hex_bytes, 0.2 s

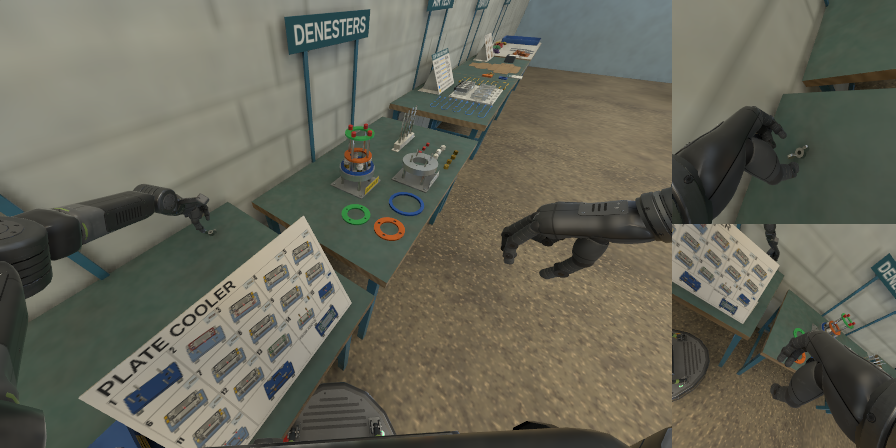R 319 312 209, 0 100 -1, -75 0 66, 35, tips 14 21 124, 23 72 126, 6 72 125, -10 40 66, -21 39 60. L -460 564 546, 0 100 -1, 12 0 -99, 27, tips 15 -17 125, 15 -76 126, 6 -43 74, -10 -40 66, -22 -39 59. Base. Head -3 46. Camera 625, 0 72 69, 100 0 0

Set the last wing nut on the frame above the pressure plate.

800800800800800800A0D80080080080080080080080080080080080080080080080F7F2859800800800B73800800800800800800800800800800800800800800800800800800800800
